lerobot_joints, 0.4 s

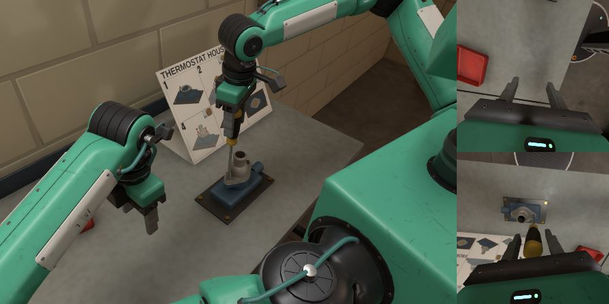R joints 122 10 -103 101 119 -79 55, 466 61 269, 0 -1 -100, -49 87 -1, 52. L joints 89 78 -70 136 -77 103 -16, 376 339 222, 1 0 -100, -97 -25 -1, 60. Torso joints 597. Base. Camera -11 444 738, 58 -46 -67, -57 -82 6
{"right_j1.pos": 121.6, "right_j2.pos": 10.1, "right_j3.pos": -102.5, "right_j4.pos": 101.3, "right_j5.pos": 119.4, "right_j6.pos": -79.2, "right_j7.pos": 55.3, "right_grip.pos": 47, "left_j1.pos": 89.1, "left_j2.pos": 78.1, "left_j3.pos": -69.9, "left_j4.pos": 136.1, "left_j5.pos": -76.8, "left_j6.pos": 102.8, "left_j7.pos": -15.9, "left_grip.pos": 55, "t1.pos": 596.7, "forward.pos": 0.0, "left.pos": 0.0, "turn_left.pos": 0.0}

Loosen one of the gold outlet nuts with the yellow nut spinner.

{"right_j1.pos": 128.2, "right_j2.pos": 8.4, "right_j3.pos": -109.8, "right_j4.pos": 101.5, "right_j5.pos": 125.9, "right_j6.pos": -72.6, "right_j7.pos": 102.7, "right_grip.pos": 47, "left_j1.pos": 89.0, "left_j2.pos": 78.1, "left_j3.pos": -70.0, "left_j4.pos": 136.1, "left_j5.pos": -76.9, "left_j6.pos": 102.7, "left_j7.pos": -15.9, "left_grip.pos": 55, "t1.pos": 597.2, "forward.pos": 0.0, "left.pos": 0.0, "turn_left.pos": 0.0}
